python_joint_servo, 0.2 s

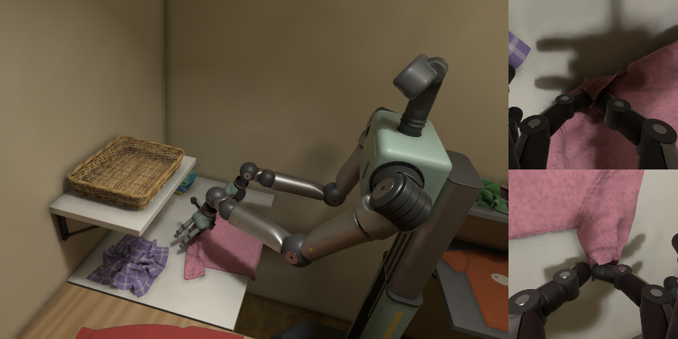R joints 11 1 -7 90 3 -79 3, 613 -195 864, 37 0 -93, 93 2 37, 0, tips 0 -11 143, 23 78 145, 0 6 143, -23 78 145. L joints 29 -6 -24 65 -11 -74 91, 664 7 864, 32 -8 -94, -55 -82 -11, 0, tips 0 10 145, 23 -77 145, 0 -7 146, -23 -78 145. Torso joints 865. Base. Camera 309 959 1833, 14 -83 -53, -96 -25 13
right.servo_j([0.196, 0.014, -0.131, 1.568, 0.057, -1.381, 0.052])
right.gripper.move(0.000)
right.move_thumb(0.000, -0.011, 0.143)
right.move_index(0.023, 0.078, 0.145)
right.move_middle(0.000, 0.006, 0.143)
right.move_ring(-0.023, 0.078, 0.145)
left.servo_j([0.512, -0.112, -0.414, 1.126, -0.187, -1.298, 1.582])
left.gripper.move(0.000)
left.move_thumb(0.000, 0.010, 0.145)
left.move_index(0.023, -0.077, 0.145)
left.move_middle(0.000, -0.007, 0.146)
left.move_ring(-0.023, -0.078, 0.145)
torso.move(0.865)
base.move(0.000, 0.000, 0.000)

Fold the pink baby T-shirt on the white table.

right.servo_j([0.216, 0.012, -0.120, 1.559, 0.051, -1.374, 0.047])
right.move_thumb(0.000, 0.012, 0.130)
right.move_middle(0.000, -0.025, 0.122)
right.move_ring(-0.023, 0.077, 0.145)
left.servo_j([0.521, -0.094, -0.445, 1.146, -0.165, -1.270, 1.586])
left.move_thumb(0.000, -0.018, 0.128)
left.move_middle(0.000, 0.034, 0.117)
